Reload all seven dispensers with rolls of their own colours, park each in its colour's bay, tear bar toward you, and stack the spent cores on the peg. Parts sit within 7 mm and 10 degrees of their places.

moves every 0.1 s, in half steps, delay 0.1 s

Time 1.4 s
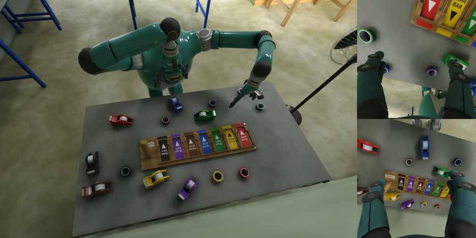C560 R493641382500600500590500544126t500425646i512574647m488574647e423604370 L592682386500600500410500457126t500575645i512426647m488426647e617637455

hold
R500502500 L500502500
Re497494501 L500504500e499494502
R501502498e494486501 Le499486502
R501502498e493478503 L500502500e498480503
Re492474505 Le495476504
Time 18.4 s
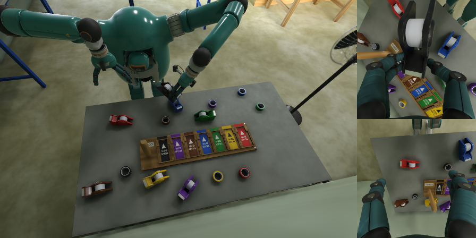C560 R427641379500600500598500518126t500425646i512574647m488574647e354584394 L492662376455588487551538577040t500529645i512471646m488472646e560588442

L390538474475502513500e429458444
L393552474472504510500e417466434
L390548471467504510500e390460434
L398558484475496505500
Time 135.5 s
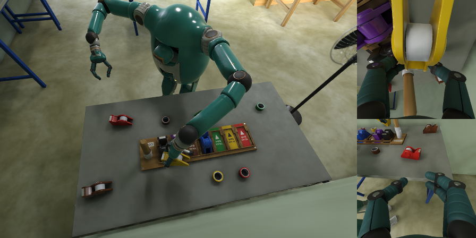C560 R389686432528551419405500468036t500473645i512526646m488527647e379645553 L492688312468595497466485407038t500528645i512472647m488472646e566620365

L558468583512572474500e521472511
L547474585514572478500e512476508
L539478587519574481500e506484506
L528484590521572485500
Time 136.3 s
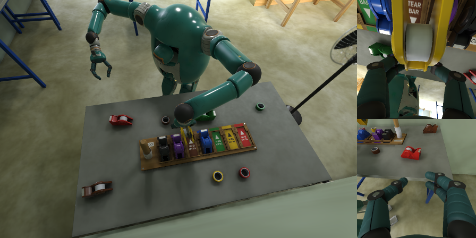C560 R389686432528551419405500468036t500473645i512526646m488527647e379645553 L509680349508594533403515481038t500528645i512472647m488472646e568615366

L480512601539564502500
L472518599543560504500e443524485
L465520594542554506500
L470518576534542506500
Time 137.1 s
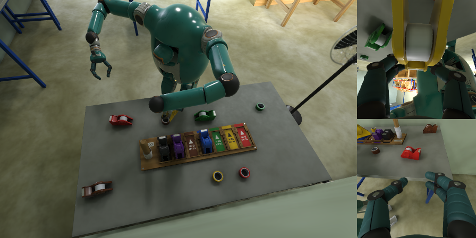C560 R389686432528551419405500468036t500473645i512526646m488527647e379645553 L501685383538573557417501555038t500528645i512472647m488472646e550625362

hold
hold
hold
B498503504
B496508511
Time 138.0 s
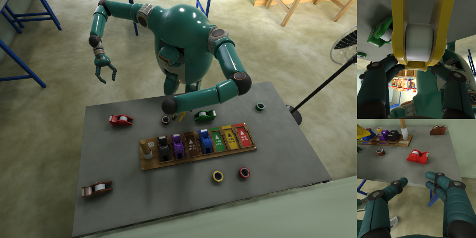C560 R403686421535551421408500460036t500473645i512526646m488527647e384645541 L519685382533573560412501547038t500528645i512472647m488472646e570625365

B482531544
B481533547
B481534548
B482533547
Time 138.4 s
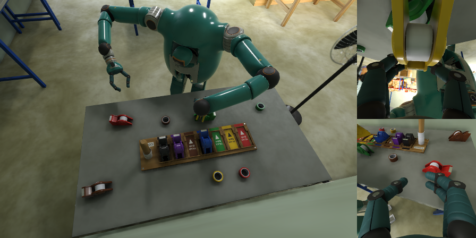C560 R426686409544551426414500449036t500473645i512526646m488527647e390645528 L545685384525573564407501536038t500528645i512472647m488472646e594625372

B483531544
B485529540
B487525534
B489520527
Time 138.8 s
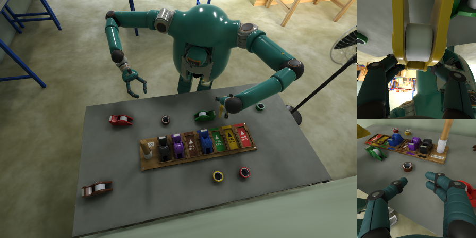C560 R454686398554551433422500437036t500473645i512526646m488527647e403645508 L576685390516573567403500523038t500528645i512472647m488472646e629625387

L497500501500502500500 B492514520
L496500500 B496508512
B499503505
B500504505
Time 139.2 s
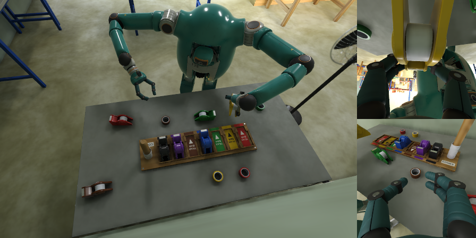C560 R462686395557551435425500434036t500473645i512526646m488527647e407645503 L584685393513573567402500519038t500528645i512472647m488472646e638625392

B499509511
B498516519
B498522527
B497527533
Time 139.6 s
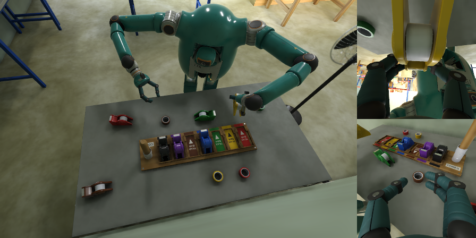C560 R473686390560551439429500430036t500473645i512526646m488527647e412645495 L595685394510573568401500514038t500528645i512472647m488472646e649625396

B496530537
B496533540
B496535542
B495535543
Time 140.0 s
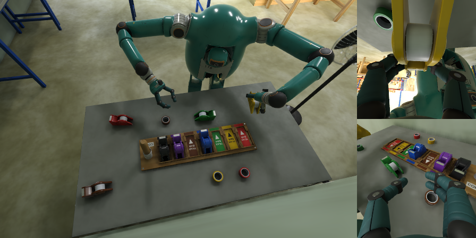C560 R495686382566551445436500423036t500473645i512526646m488527647e422645483 L616685399503573568400500504038t500528645i512472647m488472646e667625405

B495535543
B496533542
B496531539
B497528535
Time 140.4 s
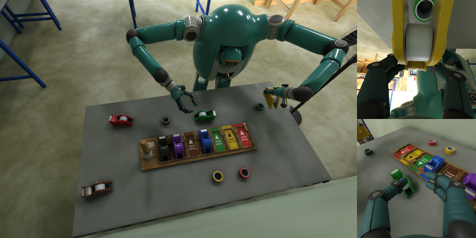C560 R525686376573551454447500415036t500473645i512526646m488527647e439645466 L643685408494573568400500491038t500528645i512472647m488472646e692625420

B497524529
B498519523
B499513517
B499507510
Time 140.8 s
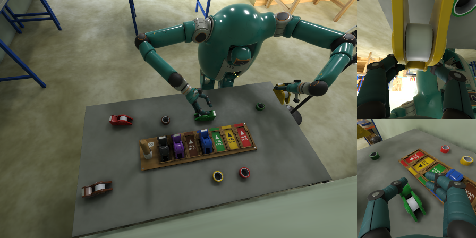C560 R544686373576551460454500411036t500473645i512526646m488527647e452645455 L659685416488573567402500482038t500528645i512472647m488472646e708625433

hold
hold
hold
hold
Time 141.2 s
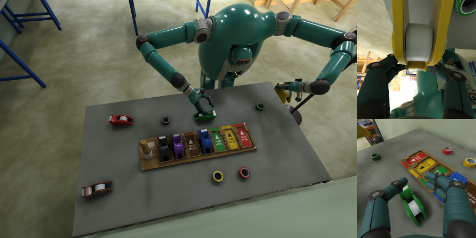C560 R546686373577551461455500411036t500473645i512526646m488527647e455645453 L660685417488573567402500481038t500528645i512472647m488472646e710625436

hold
hold
hold
L495510482498492499500
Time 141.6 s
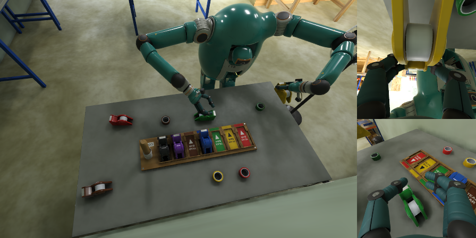C560 R546686373577551461455500411036t500473645i512526646m488527647e455645453 L660685417488573567402500481038t500528645i512472647m488472646e710625436

L492522461498482499500
L486536434497470498500
L481548411496460500500
L477556399497454501500
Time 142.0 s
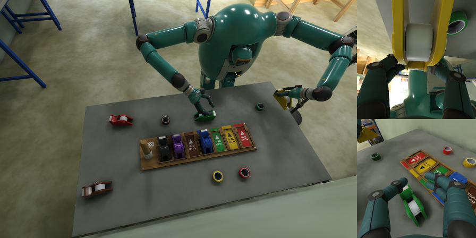C560 R546686373577551461455500411036t500473645i512526646m488527647e455645453 L657692403474574562408500461038t500528645i512472647m488472646e706631430

L477558399500454500500
L481556416502460501500
L485552438502470501500t500483495i500515496m500515496
L491546466500484500500t500494499i500505499m500505499
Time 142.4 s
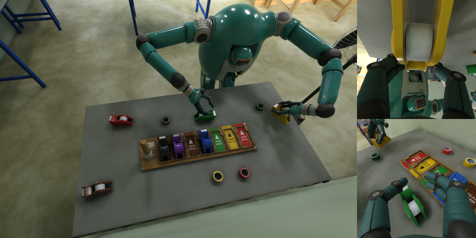C560 R546686373577551461455500411036t500473645i512526646m488527647e455645453 L653703386458573554422501438038t500528645i512472647m488472646e698639424

L496538488t500501500i500499500m500499500
L499522497t500502500i500498500m500498500
Lt500503500i500497500m500497500
L500502500t500503500i500496500m500496500
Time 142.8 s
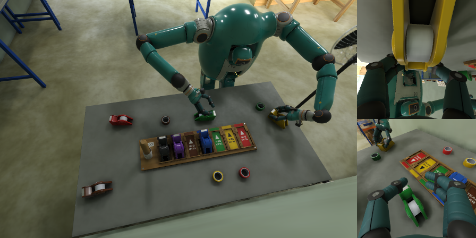C560 R546686373577551461455500411036t500473645i512526646m488527647e455645453 L652709383455573552424501434043t500530645i512470647m488470646e693645422

L500502500500498500500t500505500i500495500m500495500
hold
hold
L499498502489502491500
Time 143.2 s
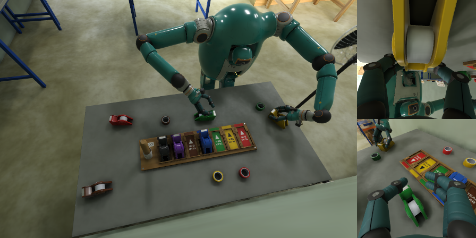C560 R546686373577551461455500411036t500473645i512526646m488527647e455645453 L652710383455573552425501434052t500535645i512466647m488465646e694645422

L498496503477502480500e534452517
L497494505463500469500
L496498507454500461500
L494496506446500455500
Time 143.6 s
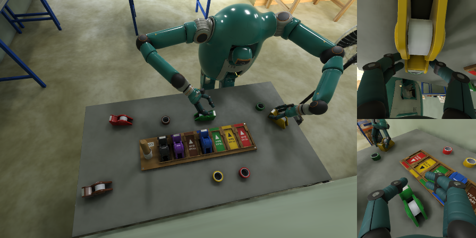C560 R546686373577551461455500411036t500473645i512526646m488527647e455645453 L652709383474592531425501434053t500536645i512465647m488465646e702632427

L492498509442502450500
L491498511439502446500
L491502511438502445500
L491502511438502445500
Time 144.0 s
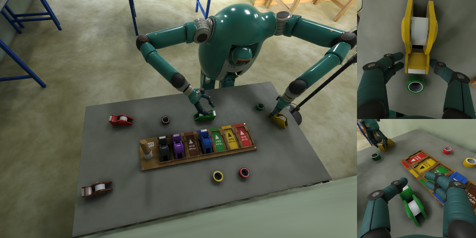C560 R546686373577551461455500411036t500473645i512526646m488527647e455645453 L651710384513598486424501435053t500536645i512465647m488465646e699618427

L493502507438500448500
L493502503447500456500
L494502501460500469500t500499500i500501500m500501500
L497500501476500482500t500491500i500509500m500509500
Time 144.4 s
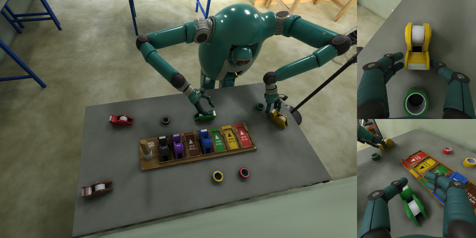C560 R546686373577551461455500411036t500473645i512526646m488527647e455645453 L650710384540579454424500435053t500536645i512465647m488465646e688619420

Lt500497500i500502500m500502500
Lt500489498i500509498m500508499
Lt500495500i500505500m500505500
Lt500501500i500501500
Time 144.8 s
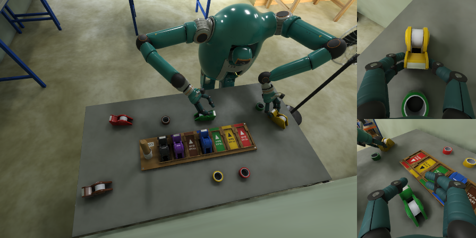C560 R546686373577551461455500411036t500473645i512526646m488527647e455645453 L650710384544573448424500435041t500529645i512471646m488470646e683621417

Lt500493499i500506499m500505499
Lt500483495i500513497m500512497
Lt500474491i500519495m500517495
Lm500517495
Lt500475491i500520494m500519494
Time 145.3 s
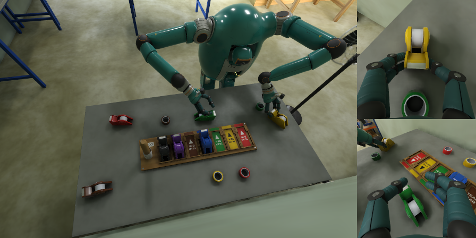C560 R546686373577551461455500411036t500473645i512526646m488527647e455645453 L650710384544573448424500435039t500528645i512472646m488472646e683621417

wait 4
L498500499
L498502499
hold
hold
R524504496501496510500t500494500i500506500m500505500 L496480500500502500500
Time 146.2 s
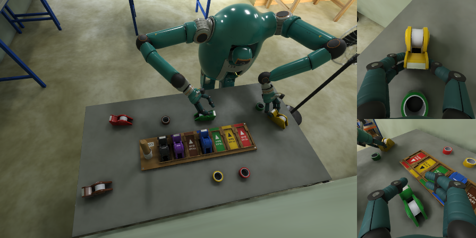C560 R546686373577551461455500411036t500473645i512526646m488527647e455645453 L650710384544573448424500435038t500528645i512472646m488472646e683621417

R547506494499494521500t500491500i500509500m500508500 L491460499500506500500
R559504493499490528500e526486426 L480464494502514501500
R566508493498488532500m500505500e532528421 L467484493503522502500
R570508491500488533500e546550411 L457490493503528502500
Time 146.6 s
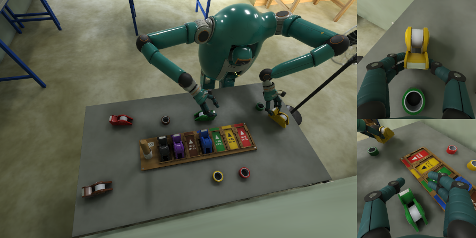C560 R556688372570563465461492408051t500465645i512533646m488533647e460643438 L647703384540574446419500441038t500528645i512472646m488472646e683616418

R579510489500488536500 L448498492503536502500
R594506484499484542500 L432498487501546503500
R605512485503480547500 L425508487499552502500
R618510484505474551500 L428512486496550500500e476504489
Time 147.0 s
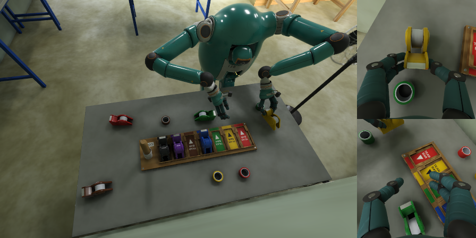C560 R574691370552581472475483405054t500464645i512534646m488535647e480653412 L633703381521575438406500467038t500528645i512472646m488472646e680615417

R625512483506470554500 L438520489496542500500
R630514484510468554500 L463530495496524500500
R630512484511468553500 L487534499497510501500
R615512489512472544500 L497522501
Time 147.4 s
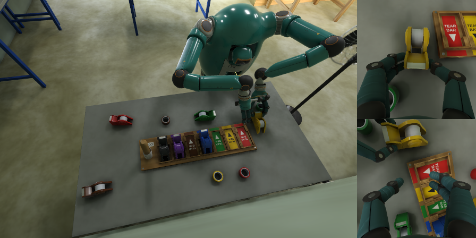C560 R600694366521597486504485401054t500464645i512534646m488535647e523649390 L622708379506573432400500492038t500528645i512472646m488472646e677620415

R599512490512476536500
R583512490513478532500
R566510490510482525500
R547508494506488516500
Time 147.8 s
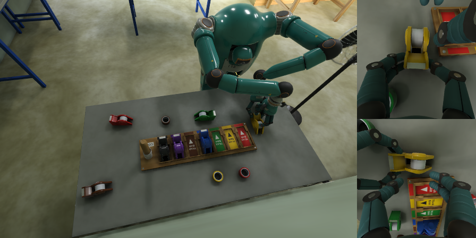C560 R619697364497600496523497403054t500464645i512534646m488535647e550644390 L622710379505573432400500493038t500527645i512472646m488472646e677620415

R521504497503496507500
hold
hold
hold
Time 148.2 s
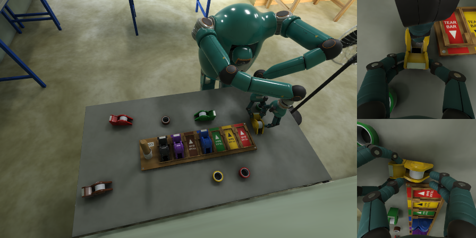C560 R624698364489599500528503404054t500464645i512534646m488535647e562642393 L622710379505573432400500493038t500527645i512472646m488472646e677620415

R502522494
R502544489
R500554493
R500548496
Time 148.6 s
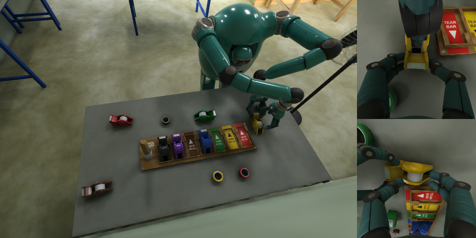C560 R624702362489599499528502404054t500464645i512534646m488535647e563644394 L622710379505573432400500493038t500527645i512472646m488472646e677620415

R500530488
R503514481t500504501i500496501m500496500
R502510475m500495500
R500514474t500501500i500495500m500495500
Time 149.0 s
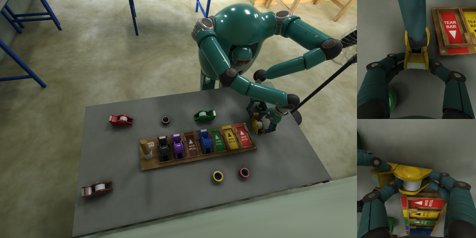C560 R625709360489599500528503404054t500463645i512534646m488534647e565648395 L622710379505573432400500493038t500528645i512472646m488472646e677620415

R500520471t500501500i500495500m500495500
R500520471t500501499i500499500m500499500
R502514478t500506499i500496499m500496499
R502508482t500507499
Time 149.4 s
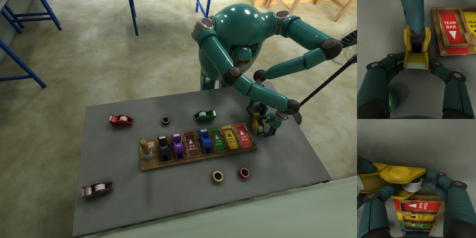C560 R625713354489599500528503404050t500462646i512529647m488529647e572648398 L622710379505573432400500493038t500528645i512472646m488472646e677620415

R500504488t500509499i500495499m500495499
R502500494t500508499i500494499m500494499
R503486492t500508499i500493499m500494499
R501470487t500508499i500493499m500492499
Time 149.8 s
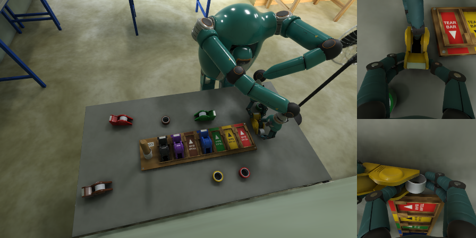C560 R625714352489599499528502404037t500470645i512523645m488525646e574647399 L622710379505573432400500493038t500528645i512472646m488472646e677620415

R501450487t500509498i500494499m500491498
R501436487m500490498
R500440488t500502500i500501501m500494500
R501452491t500501500i500503501
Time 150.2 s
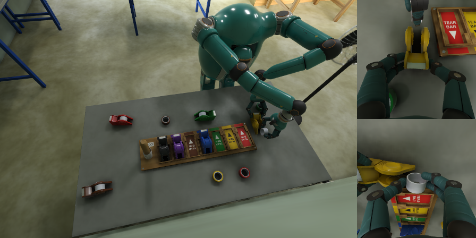C560 R625702349490599499528502404032t500472645i512517645m488526646e577640400 L622710379505573432400500493038t500528645i512472646m488472646e677620415

R500474496t500500501m500495499
R501492498t500501500
hold
R500500500i500501500
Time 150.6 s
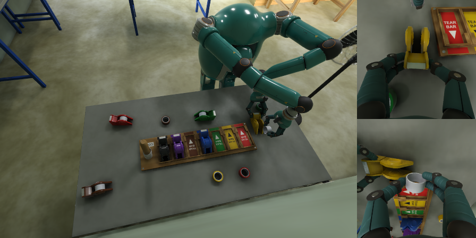C560 R625697348490599499528502404036t500470646i512520645m488525647e579638401 L622710379505573432400500493038t500528645i512472646m488472646e677620415

Ri500502501m500497500
Rt500502500
R497500498498500499500
R482496495495502497500t500501499i500501500m500497499
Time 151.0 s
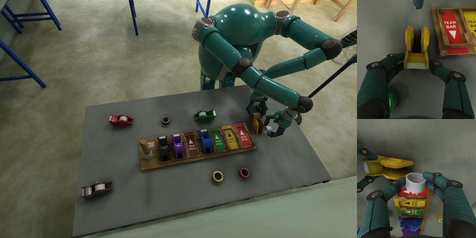C560 R625697348490599499528502404037t500470646i512521646m488525647e577638400 L622710379505573432400500493038t500528645i512472646m488472646e677620415

R464490493492506495500m500498499e410504456
R444486490489510491500i500501500e387502453
R430482490488512490500t500502500
R421482489486514489500t500504500i500499500m500496499
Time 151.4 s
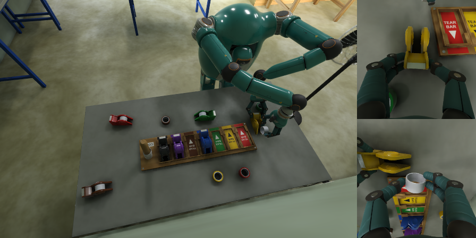C560 R616695346494600492522494403038t500469645i512522646m488525647e554639391 L622710379505573432400500493038t500528645i512472646m488472646e677620415

R407476485482516484500
R391472484480518480500
R381470482479520477500i500499500
R381472482479520477500e351498527
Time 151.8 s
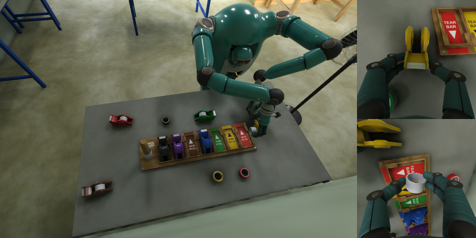C560 R598691343504598480510480403036t500470646i512521646m488525647e530641389 L622710379505573432400500493038t500528645i512472646m488472646e677620415

R381472482479520477500t500502499e359494542
R381470482482518476500i500501500e368496553
R380472479483518475500t500501499m500497499e377496565
R380474479481520474500t500501500e384492575
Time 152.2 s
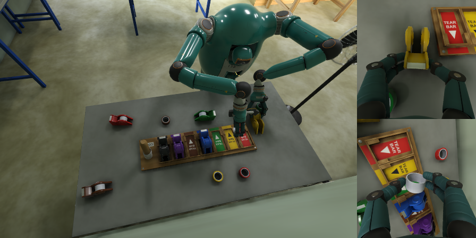C560 R572684339517592463491465407036t500470645i512521646m488525647e499640397 L622710379505573432400500493038t500528645i512472646m488472646e677620415

R381470482481518474500t500503500i500499500m500496500e393486583
R381472482482516472500e406482587
R380472479484516470500e418474590
R380472479484516470500t500504499m500495499e433468588
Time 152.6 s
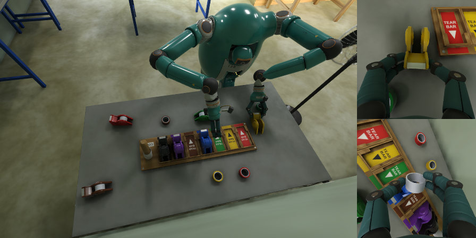C560 R546678334529581448470456415036t500470646i512521646m488525647e475637415 L622710379505573432400500493038t500528645i512472646m488472646e677620415

R380472479485516469500e446464584
R382474480485514469500t500503500m500496499
R383474481485512469500t500502500i500501500
R380470479486514467500t500501500
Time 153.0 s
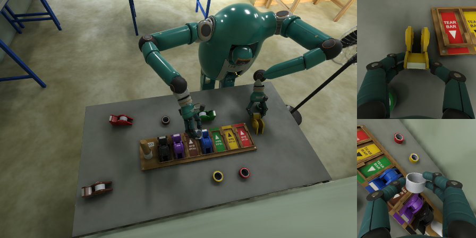C560 R517671329540564435449457426036t500470646i512521646m488525647e461629436 L622710379505573432400500493038t500528645i512472646m488472646e677620415

R381472478486512467500m500497499
R381472478486510467500
R382474480486510467500
R382474480487508465500e499584502
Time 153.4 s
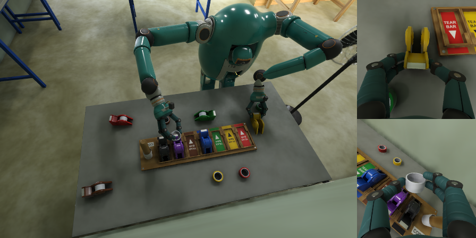C560 R494664325547548426434463434037t500469646i512521646m488525647e458631442 L622710379505573432400500493038t500528645i512472646m488472646e677620415

R383474481487506465500e511594479
R390480481488506466500e522572462
R414482485490506475500
R443488489494504484500
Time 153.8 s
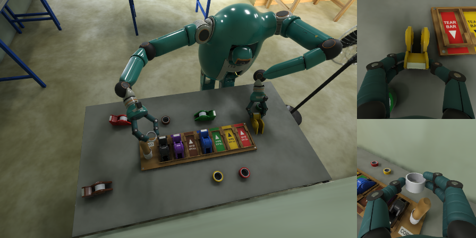C560 R467658320553526420422478441037t500469646i512522646m488525647e462649436 L622710379505573432400500493038t500527645i512472646m488472646e677620415

R471494493498502492500
R492500497499500497500
hold
hold
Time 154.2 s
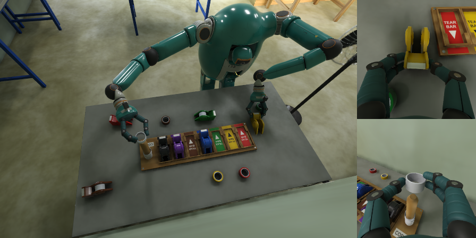C560 R461657319554522419421481442037t500469646i512522646m488525647e463650433 L622710379505573432400500493038t500528645i512472646m488472646e677620415

hold
hold
R500522500
R500544500
R501556498
